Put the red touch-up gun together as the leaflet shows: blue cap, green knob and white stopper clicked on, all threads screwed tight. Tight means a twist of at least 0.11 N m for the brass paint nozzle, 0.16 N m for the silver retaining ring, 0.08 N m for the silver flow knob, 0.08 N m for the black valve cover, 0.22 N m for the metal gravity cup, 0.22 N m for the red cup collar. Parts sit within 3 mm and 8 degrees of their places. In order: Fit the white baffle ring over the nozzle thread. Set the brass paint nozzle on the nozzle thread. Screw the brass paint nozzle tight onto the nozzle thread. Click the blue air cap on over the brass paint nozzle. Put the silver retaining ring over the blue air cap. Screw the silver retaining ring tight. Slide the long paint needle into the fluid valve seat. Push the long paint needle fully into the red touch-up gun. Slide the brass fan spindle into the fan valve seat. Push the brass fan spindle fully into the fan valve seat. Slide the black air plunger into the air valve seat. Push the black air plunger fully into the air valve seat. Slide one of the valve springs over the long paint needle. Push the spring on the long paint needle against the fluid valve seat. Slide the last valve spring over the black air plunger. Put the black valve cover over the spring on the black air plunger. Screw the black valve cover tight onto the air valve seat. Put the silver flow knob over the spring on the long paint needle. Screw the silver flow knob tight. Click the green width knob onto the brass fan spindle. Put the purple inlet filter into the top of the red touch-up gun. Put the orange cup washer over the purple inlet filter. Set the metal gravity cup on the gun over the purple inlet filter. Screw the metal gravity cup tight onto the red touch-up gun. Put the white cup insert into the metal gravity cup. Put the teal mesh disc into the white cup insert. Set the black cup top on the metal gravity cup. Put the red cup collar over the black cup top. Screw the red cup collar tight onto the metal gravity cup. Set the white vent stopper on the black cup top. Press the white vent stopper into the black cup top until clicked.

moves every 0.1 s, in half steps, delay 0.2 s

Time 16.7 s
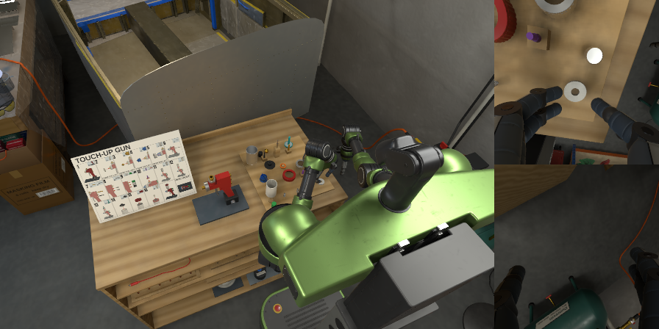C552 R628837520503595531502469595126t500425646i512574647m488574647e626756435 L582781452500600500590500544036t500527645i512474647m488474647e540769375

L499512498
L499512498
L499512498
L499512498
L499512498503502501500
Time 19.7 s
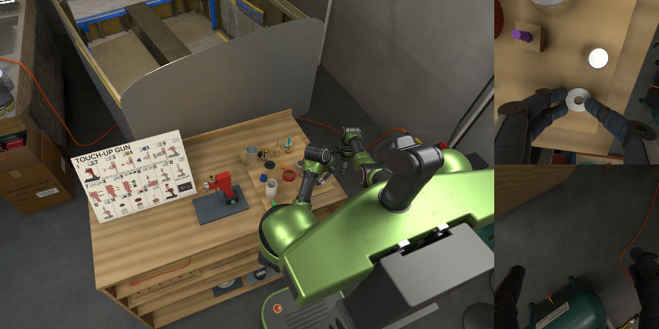C552 R628837520503595531502469595126t500425646i512574647m488574647e626756435 L582786452500600500590500544017t500516644i512482646m488483646e540771372

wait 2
L491478500502498499500
L485456505504496498500
L465430516508494499500t500496499i500503499m500504499
L443420525514490496500t500497499i500501499m500503499
L419410534517486494500
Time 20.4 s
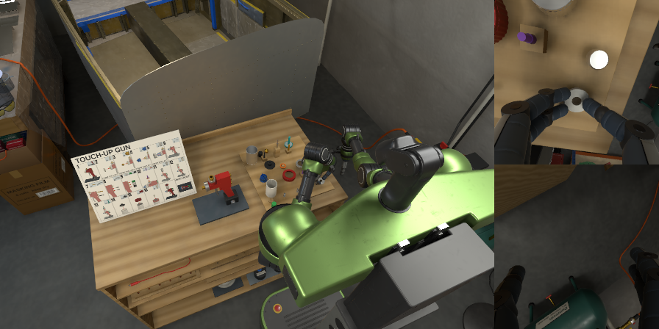C552 R628837520503595531502469595126t500425646i512574647m488574647e626756435 L581782453500600502589499545015t500516644i512484645m488483646e539770374

L398404537521482493500
L384402534524482494500i500502500
L375404530524480496500
L370408523524480496500
L365412517523480496500
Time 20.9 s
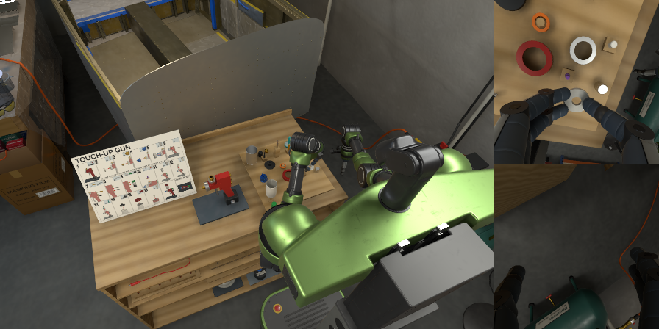C552 R628837520503595531502469595126t500425646i512574647m488574647e626756435 L563764461504599515584489553015t500516644i512484645m488483646e532768379

L361418507523480496500
L358422500521480497500
L354428493519482498500
L353434485516482497500
L350442477514484498500
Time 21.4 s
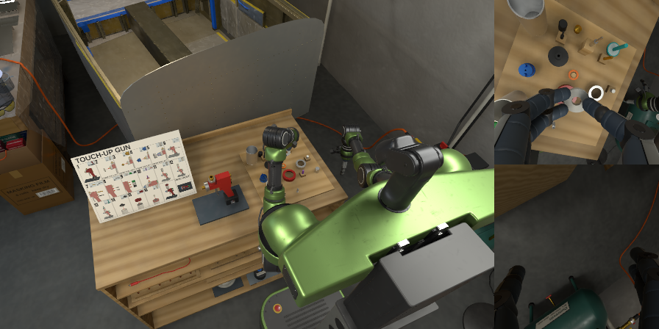C552 R628837520503595531502469595126t500425646i512574647m488574647e626757435 L534746464503595532575477562015t500516644i512484646m488483646e520766383

L349448471512484497500
L348456463509486496500
L348464458506486495500
L346476450503490492500
L346486444499492487500
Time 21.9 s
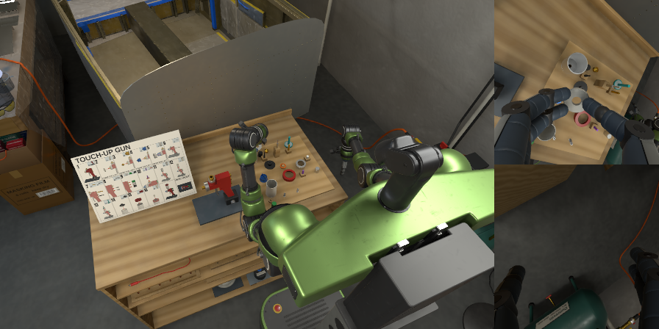C552 R628837520503595531502469595126t500425646i512574647m488574647e626757435 L503735460502591541567469567015t500516644i512484646m488483646e503763383

L349498436495496480500
L351508431493498475500
L356520422493504464500
L361530415492506453500
L375538411493510440500t500496499i500502499m500504499
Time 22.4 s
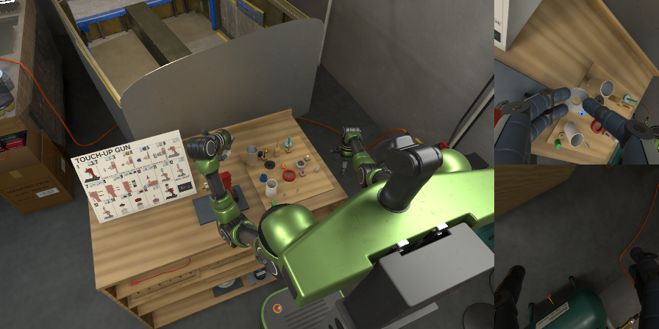C552 R628837520503595531502469595126t500425646i512574647m488574647e626757435 L471733448512591539560462571015t500516644i512484646m488483646e483760375

L389542409496512432500t500495498i500503499m500505499
L409540414500514426500i500504499
L424536418503512424500
L441532426508510424500i500503499
L450530432512508424500t500497499i500502499m500504499
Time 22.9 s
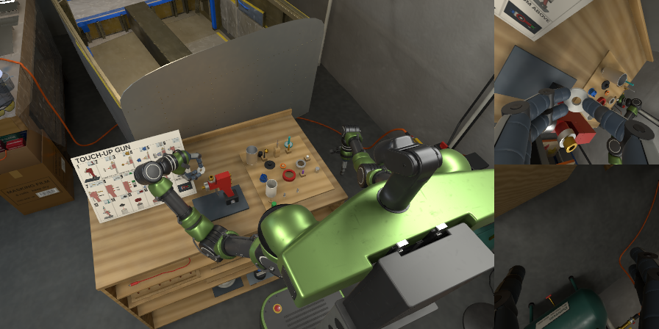C552 R628837520503595531502469595126t500425646i512574647m488574647e626757435 L448741430554577534543440568015t500516644i512484646m488483646e469759361

L459530437515506425500m500503499
L464530444517506425500
L472530451516504427500
L482530460516502434500
L505526478513500446500
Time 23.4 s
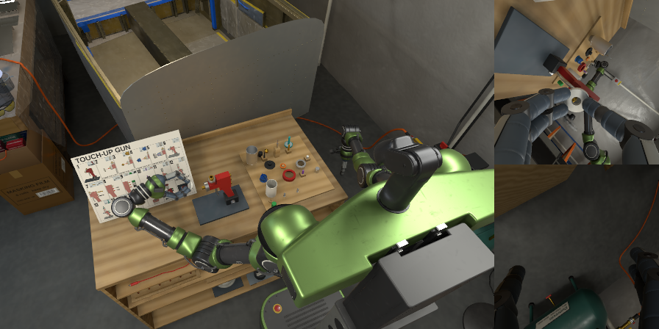C552 R628837520503595531502469595126t500425646i512574647m488574647e626756435 L438747416587534535507420560015t500516644i512484646m488483646e466760353

L530520493510500458500
L546510506
L547504512
L533498509501500497500
L518498505
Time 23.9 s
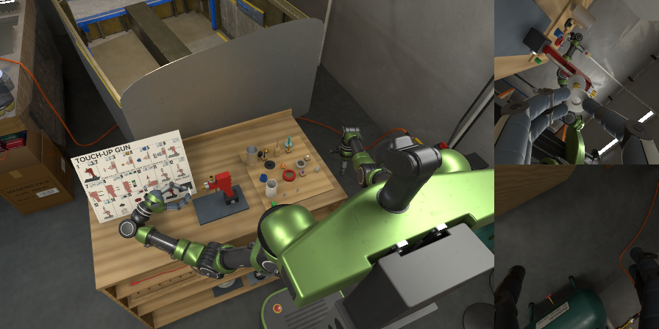C552 R628837520503595531502469595126t500425646i512574647m488574647e626756435 L441751414593501536480418554015t500516644i512484645m488483646e473765350

hold
hold
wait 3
L504498500
hold
hold
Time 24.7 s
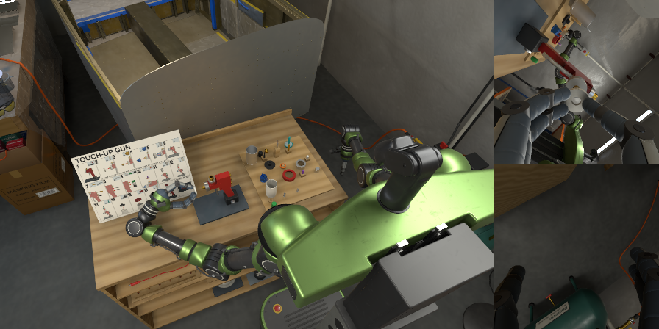C552 R628837520503595531502469595126t500425646i512574647m488574647e626756435 L444751415593500536479418554015t500516644i512484645m488483646e475766350

hold
hold
L504500500
L509500500
L512500503
L514500502
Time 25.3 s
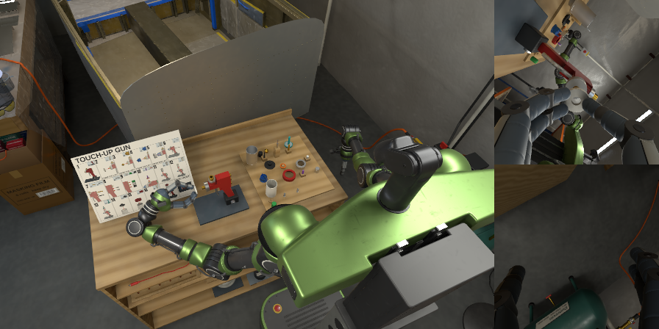C552 R628837520503595531502469595126t500425646i512574647m488574647e626756435 L445751415593500536479418554015t500516644i512484645m488483646e476767350

L515500504
L515500504
L515500504
L515500504
L514498502
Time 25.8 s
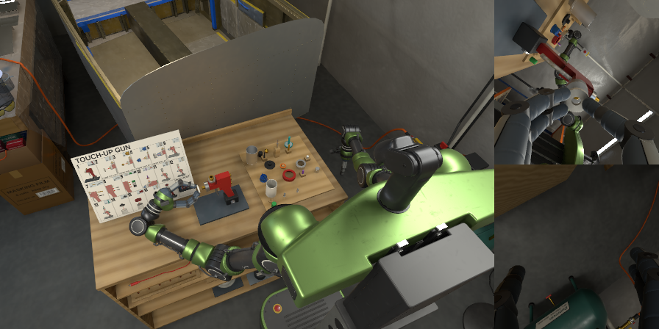C552 R628837520503595531502469595126t500425646i512574647m488574647e626756435 L448751416593500536479418554015t500516644i512484645m488483646e478768350

L512498503
L510498502
L509498500
L509498500
L512498501i500501500
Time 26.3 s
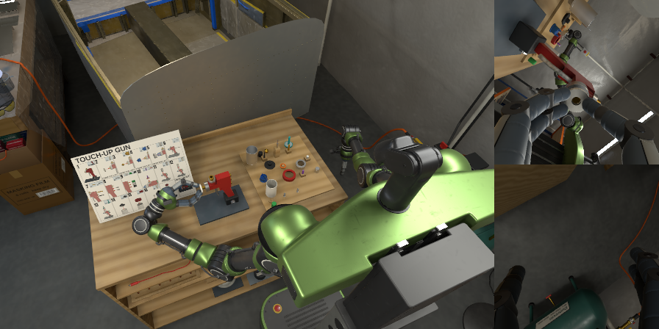C552 R628837520503595531502469595126t500425646i512574647m488574647e626756435 L450751417593500536479418554015t500515644i512484645m488482646e479769350

L514500502
L515500504
L512498503
L510498502
hold
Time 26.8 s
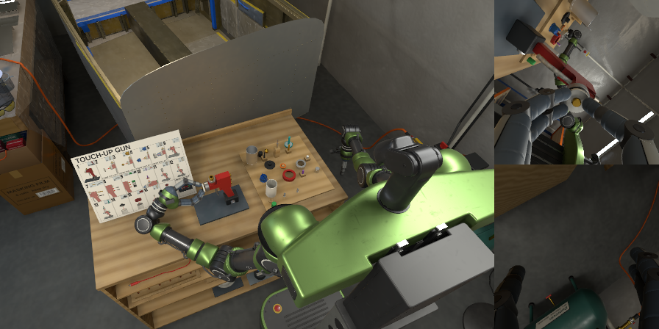C552 R628837520503595531502469595126t500425646i512574647m488574647e626756435 L452751418593500536479418554015t500515644i512485645m488482646e481770350

hold
hold
Lt500499500i500500499m500502499
Lt500504501i500496501m500498500
L501498497t500510501i500491501m500493500
Lt500511502i500490502m500491501
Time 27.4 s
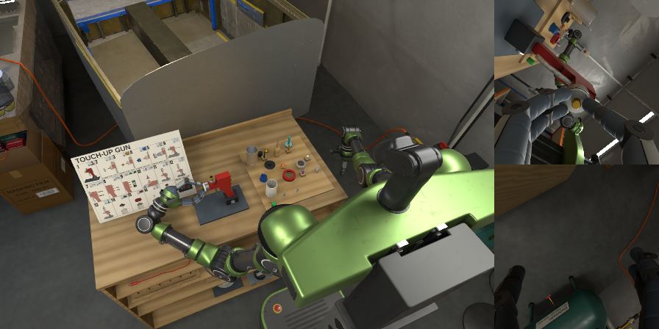C552 R628837520503595531502469595126t500425646i512574647m488574647e626756435 L453751418593500536479418554015t500516644i512484645m488483646e482770350

Lt500508501i500492501
hold
Li500498500
Lt500501500
hold
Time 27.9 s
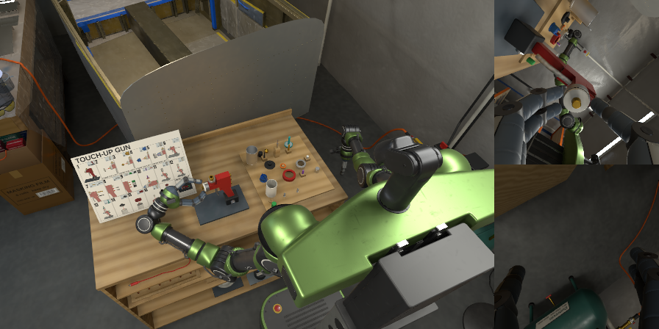C552 R628837520503595531502469595126t500425646i512574647m488574647e626756435 L453751418593500536479418554035t500527646i512474647m488474647e482770350

hold
L497498497
L489498494
L480498489
L472500486
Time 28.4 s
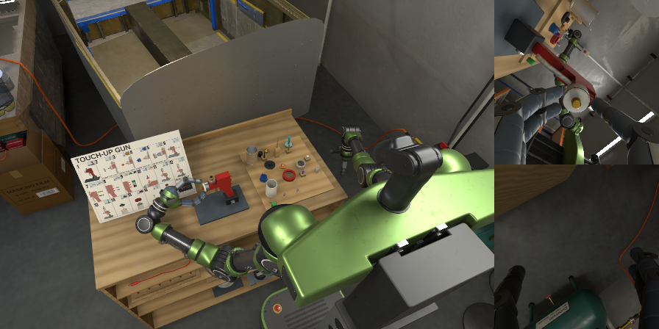C552 R628837520503595531502469595126t500425646i512574647m488574647e626756435 L452751418593500536479418554036t500527646i512474647m488474647e481770350

L475500487
L483500492
L494498496
hold
hold
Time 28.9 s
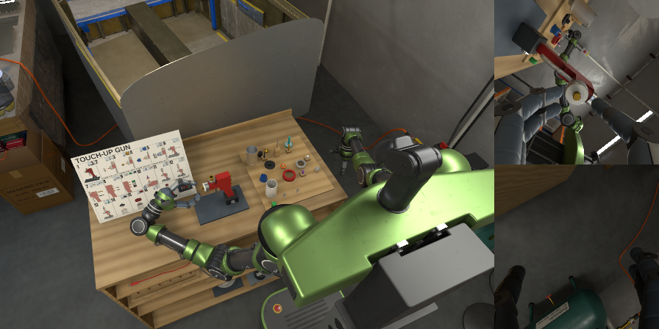C552 R628837520503595531502469595126t500425646i512574647m488574647e626756435 L448751416593500536479418553036t500527646i512474647m488474647e478768350

L484494494502498505500t500496500i500505500m500505500
L468490492504496514500t500495500
L461482502510492528500t500495500i500506500m500506500
L470476516516488541500t500495500i500505500m500505500
L479470531523484556500t500497499i500503499m500503499
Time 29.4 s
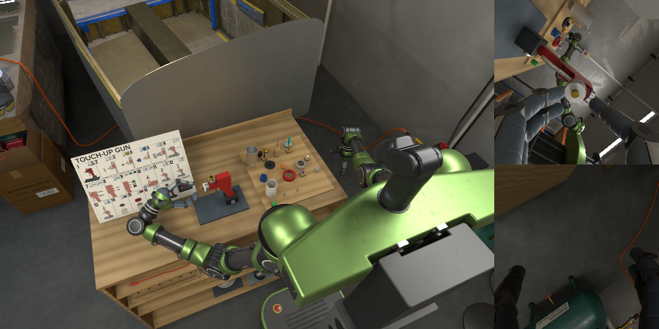C552 R628837520503595531502469595126t500425646i512574647m488574647e626756435 L444750416592505538484416551028t500523646i512478647m488478647e474766351

L484466542528482562500t500498500i500502500m500502500
L487464550530482568500
L486462552530482568500
L487462554531484569500
L486458557533486569500
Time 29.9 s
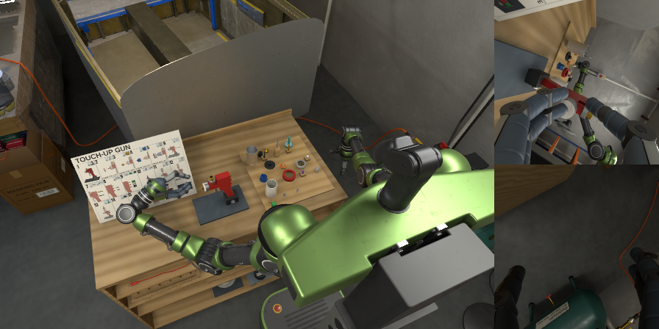C552 R628837520503595531502469595126t500425646i512574647m488574647e626756435 L439745425578534552517408534021t500520645i512481647m488481647e469761354

L487456559533488569500
L487454559533488569500
L487452559533490569500
L489450560535492568500
L489446560535494568500
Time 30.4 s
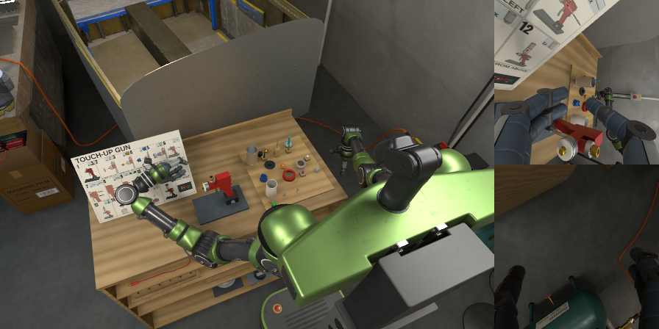C552 R628837520503595531502469595126t500425646i512574647m488574647e626756435 L435736438550553569559421517021t500520645i512482647m488482647e466757360

L492444561535494568500
L494440560534496570500
L498440560534498570500
L503438560534500570500
L505436559533502569500
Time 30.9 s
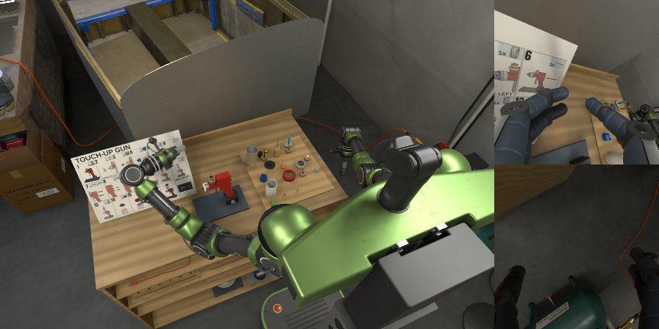C552 R628837520503595531502469595126t500425646i512574647m488574647e626757435 L433725451521552583590457504021t500520645i512482647m488482647e465753366

L509436559533504569500
L512436560531506569500
L518436560530508572500
L523438562529508570500
L530440561527510571500
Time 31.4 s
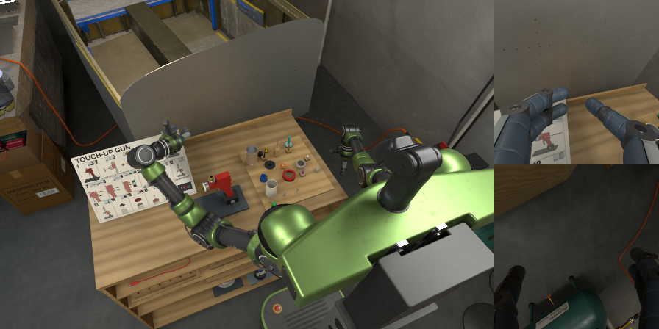C552 R628837520503595531502469595126t500425646i512574647m488574647e626757435 L433712465501536593600505497021t500520645i512482647m488482647e466748374

L534444561526512572500
L539448563524514573500
L545452565522516573500
L552460567517518573500
L556466567515520572500
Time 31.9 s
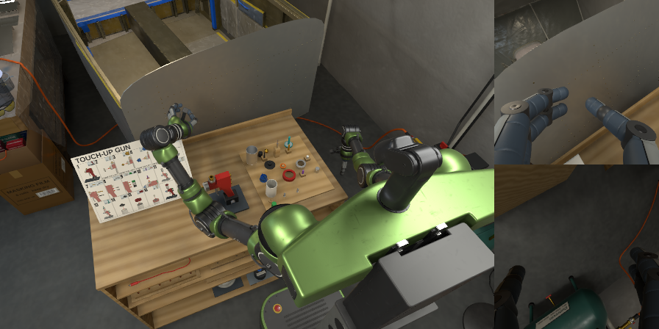C552 R628837520503595531502469595126t500425646i512574647m488574647e626757435 L440700479496517598583555494021t500520645i512482647m488482647e469744383

L563476568510522572500
L568486568506524572500
L573498570501526572500
L578512571497528571500
L583524568494530570500
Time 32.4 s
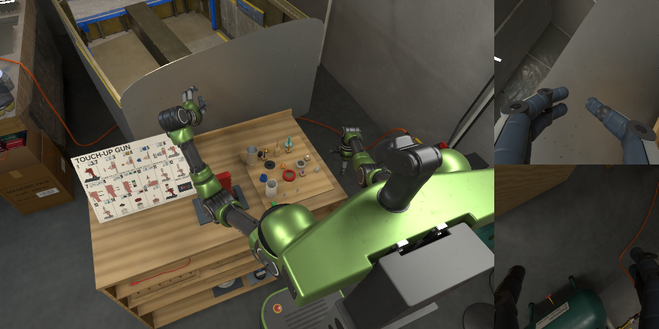C552 R628837520503595531502469595126t500425646i512574647m488574647e626757435 L453696494506510599543590489021t500520645i512482647m488482647e476739393

L587538566489532568500
L589550563484534566500
L592560558478536564500
L593572551473538562500
L592582544470538560500
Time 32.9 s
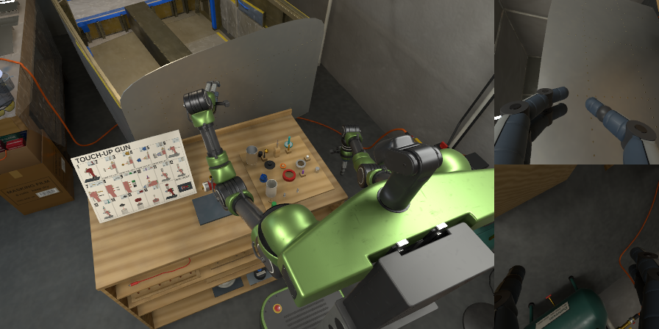C552 R628837520503595531502469595126t500425646i512574647m488574647e626757435 L472704508521524595491597477021t500520645i512482647m488482647e488734403

L592590535465538555500
L592596525463538554500
L592598514457540552500
L589602504457540550500
L584604493453540547500
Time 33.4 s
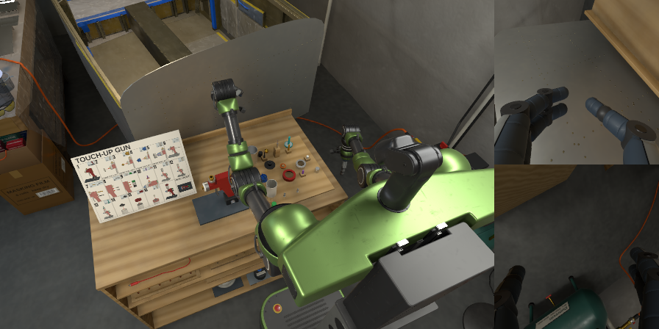C552 R628837520503595531502469595126t500425646i512574647m488574647e626757435 L491724515530556577446577465021t500520645i512482647m488482647e502730411

L582604483452538545500
L578600474450538544500
L577600466449538543500
L572596455446538542500
L569594447445536540500
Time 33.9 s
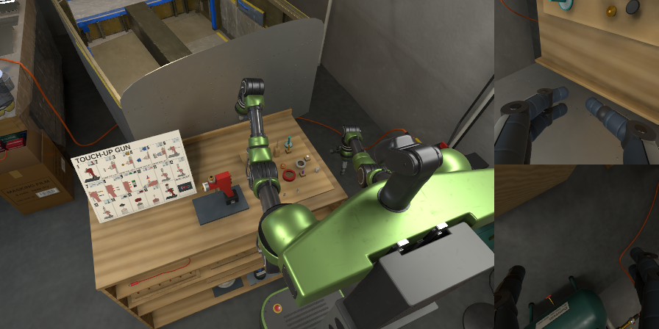C552 R628837520503595531502469595126t500425646i512574647m488574647e626757435 L508747512523587543416540464021t500520645i512482647m488482647e516727415

L562588442447534539500
L554584441450530535500
L540582452462522528500
L524578465475514518500
L511570480
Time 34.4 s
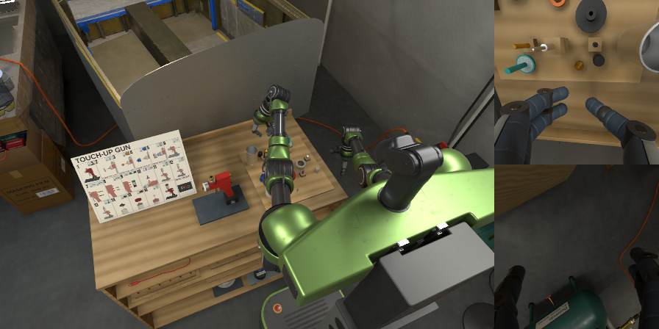C552 R628837520503595531502469595126t500425646i512574647m488574647e626757435 L521766500503600505403505478021t500520645i512482647m488482647e530725416

L501556488
L499534494500502500500
hold
hold
L500500496500500500500
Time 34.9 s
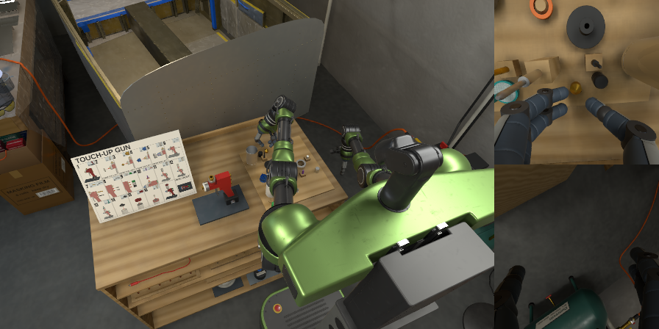C552 R628837520503595531502469595126t500425646i512574647m488574647e626757435 L522777498500600500402500481021t500520645i512482647m488482647e531727415

hold
hold
hold
hold
hold
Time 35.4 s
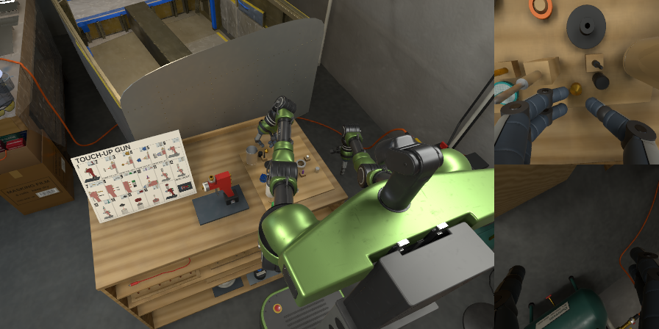C552 R628837520503595531502469595126t500425646i512574647m488574647e626757435 L522777498500600500402500481021t500520645i512482647m488482647e531727415

L496496495
L495496494
hold
hold
hold
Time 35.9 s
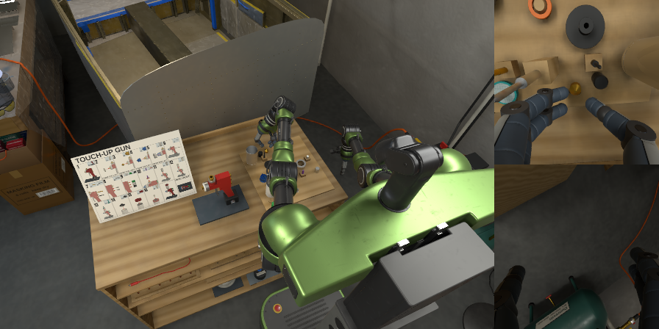C552 R628837520503595531502469595126t500425646i512574647m488574647e626757435 L521777498500600500402500481021t500520645i512482647m488482647e531728415

hold
hold
hold
hold
L498500496
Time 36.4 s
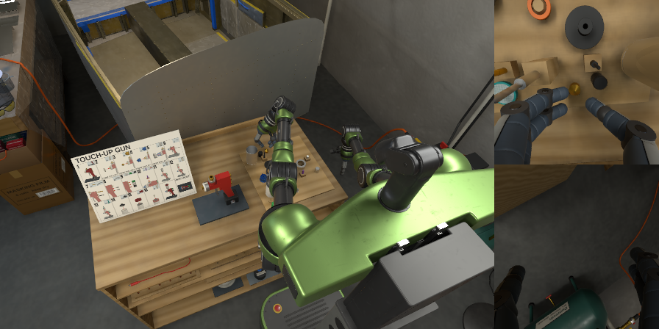C552 R628837520503595531502469595126t500425646i512574647m488574647e626757435 L521777498500600500402500481021t500520645i512482647m488482647e531728415

L500504496500498500500
L500508496
L500510496502496499500
L500510496
L498512496
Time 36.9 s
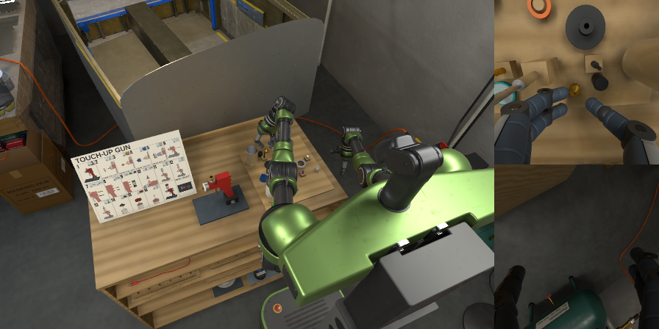C552 R628837520503595531502469595126t500425646i512574647m488574647e626757435 L522778498500600500402500480021t500520645i512482647m488482647e531727415

L498512496
L498512496
L498512496
L498512495
L499514494
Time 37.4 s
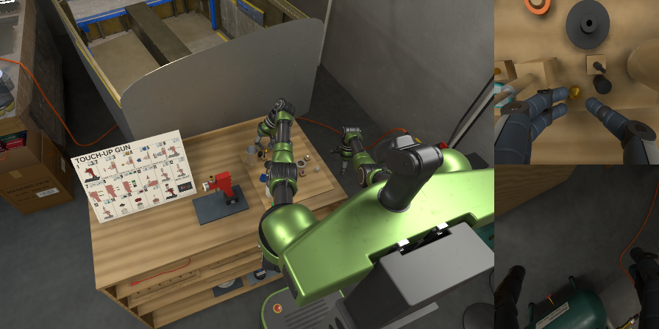C552 R628837520503595531502469595126t500425646i512574647m488574647e626757435 L522781498500600500402500479021t500520645i512482647m488482647e531728415

L499514494
L500514496
L498512496
L498512496
L498512496
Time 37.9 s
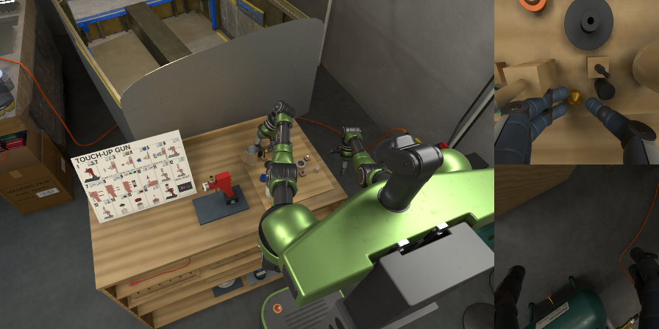C552 R628837520503595531502469595126t500425646i512574647m488574647e626757435 L522785498500600500402500479021t500520645i512482647m488482647e531728415

L498512496
hold
hold
hold
Lt500495500i500505500m500505500
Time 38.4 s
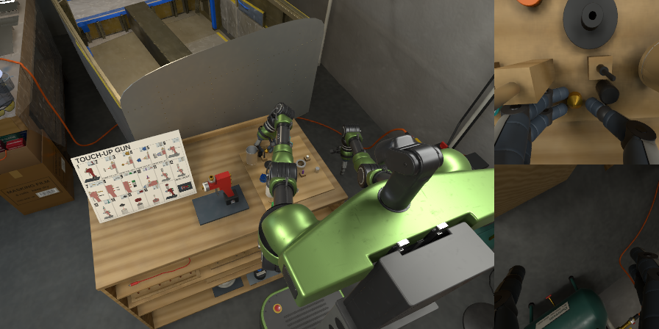C552 R628837520503595531502469595126t500425646i512574647m488574647e626757435 L522787498500600500402500479021t500520645i512482647m488482647e531728415

hold
Lt500495500i500506500m500506500
Lt500495500i500505500m500505500
Lt500496498i500504498m500503498
Lt500490495i500509496m500507496
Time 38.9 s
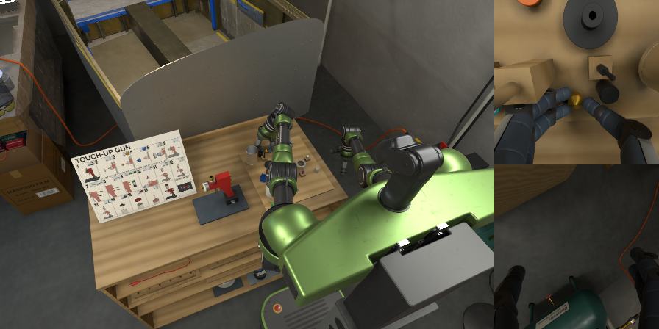C552 R628837520503595531502469595126t500425646i512574647m488574647e626757435 L522787498500600500402500479012t500515646i512485647m488487647e531728415

Lt500484492i500513494m500511495
Lm500510496
Li500514495
Lt500487494i500514494
hold
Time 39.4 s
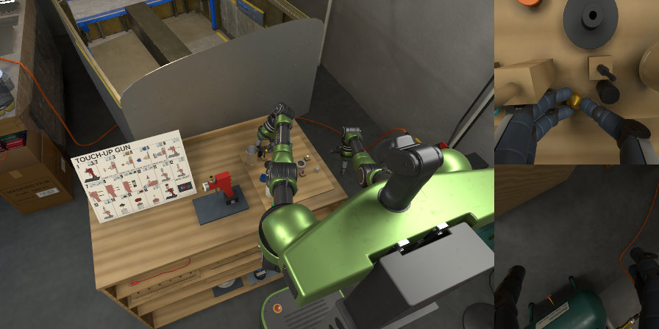C552 R628837520503595531502469595126t500425646i512574647m488574647e626757435 L522787498500600500402500479007t500512644i512486646m488490645e531728415

hold
hold
hold
hold
L499476494
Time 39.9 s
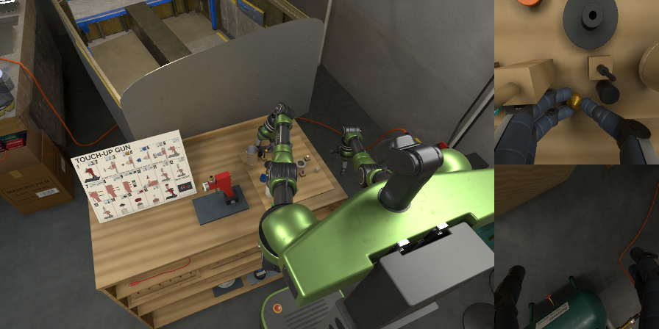C552 R628837520503595531502469595126t500425646i512574647m488574647e626757435 L522787498500600500402500479007t500512644i512486646m488490645e531728415

L499454494
L500434496
L498428496
L498426501504502498500
L496424506507504497500
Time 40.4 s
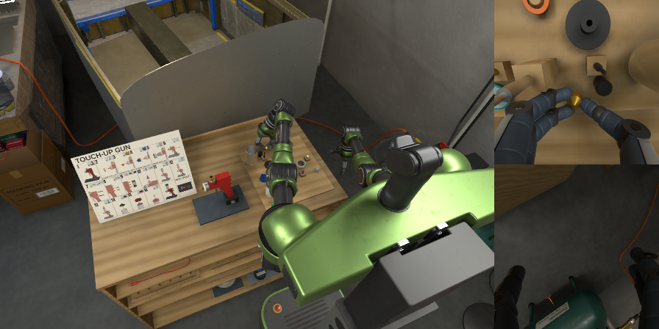C552 R628837520503595531502469595126t500425646i512574647m488574647e626757435 L522779498500600500402500479007t500512644i512486646m488490645e531728415

L491418515516512491500
L482406519524522485500
L464390514533532481500
L446376502540540478500
L426374482543544479500t500487495i500515494m500508497
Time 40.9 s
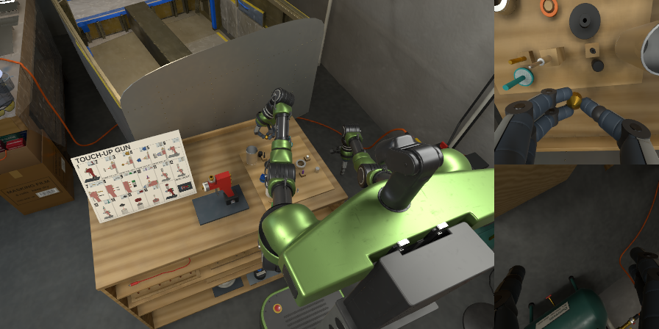C552 R628837520503595531502469595126t500425646i512574647m488574647e626757435 L520761501508599512401509490007t500512644i512486646m488490645e528730414

L411380463542546481500
L399398440538546487500
L390416424534546489500
L384440412529544491500
L380460403525542491500
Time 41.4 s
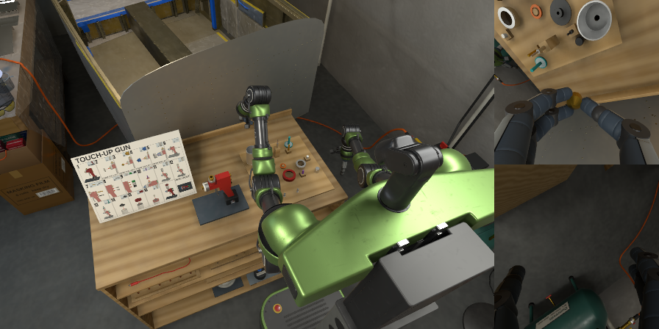C552 R628837520503595531502469595126t500425646i512574647m488574647e626757435 L502737495528590534405519526007t500513644i512486646m488490645e512741407

L380482398519538489500
L382498393514536487500
L386514391510532483500
L388526388505528478500
L394536385505524472500
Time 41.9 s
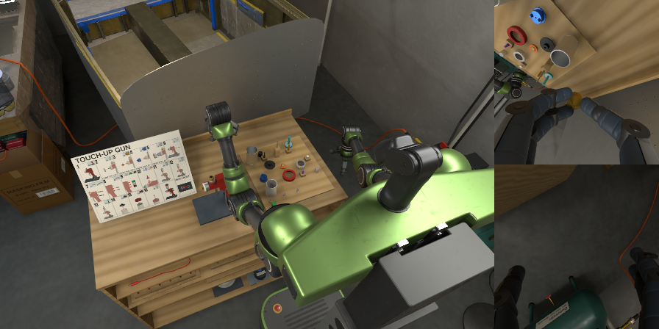C552 R628837520503595531502469595126t500425646i512574647m488574647e626757435 L478733474545582536418521554007t500513644i512486646m488490645e492749394

L398540384502522466500
L405544380504518459500
L408546377503514453500
L412544373506510445500
L418542370507506438500
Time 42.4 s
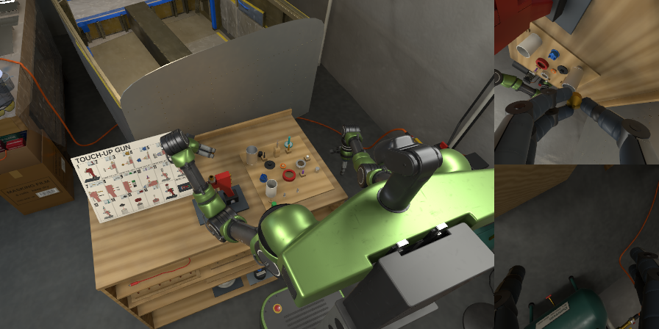C552 R628837520503595531502469595126t500425646i512574647m488574647e626757435 L457741450568567529435538566007t500513644i512486646m488490645e476755376

L425538367509502432500i500516493
L435536369510498430500
L449530381513494431500
L467526397513492435500
L498518431510494449500
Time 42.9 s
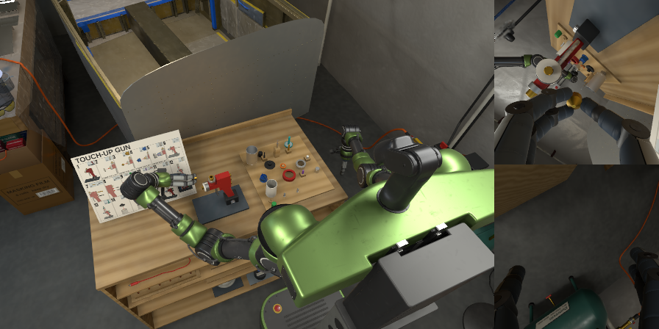C552 R628837520503595531502469595126t500425646i512574647m488574647e626757435 L442749424591526532459559570007t500513644i512486646m488490645e468759357

L528512464506496464500
L547504492503498481500m500507498
L549502507
L535500509501500497500
hold
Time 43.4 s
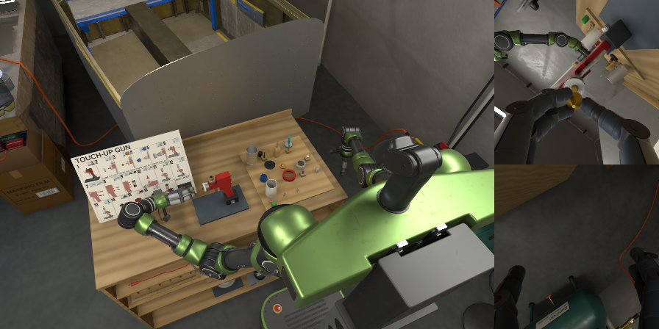C552 R628837520503595531502469595126t500425646i512574647m488574647e626756435 L446751415593501536472565571007t500513644i512486646m488490646e474766350

hold
hold
hold
hold
L502498499
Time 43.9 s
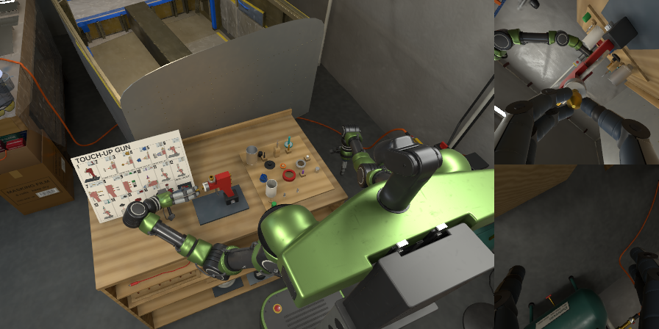C552 R628837520503595531502469595126t500425646i512574647m488574647e626756435 L448751416593500535473564571007t500513644i512486646m488490646e475767350

L504498500
hold
hold
hold
hold
